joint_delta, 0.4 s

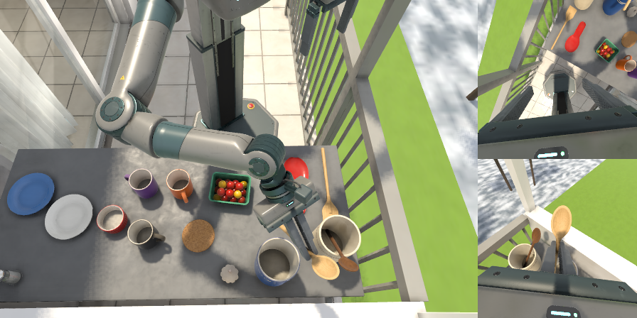R joints 70 52 -63 92 -130 65 -135, 818 -396 1167, 70 -1 -71, -8 -99 -7, 9. L joints 145 6 -124 113 -39 57 -107, 442 -21 1298, 0 0 -100, 0 -100 0, 128. Torso joints 865. Camera 817 -595 1867, -36 28 -89, 61 79 0

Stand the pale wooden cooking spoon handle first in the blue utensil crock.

R462510522397537261333491
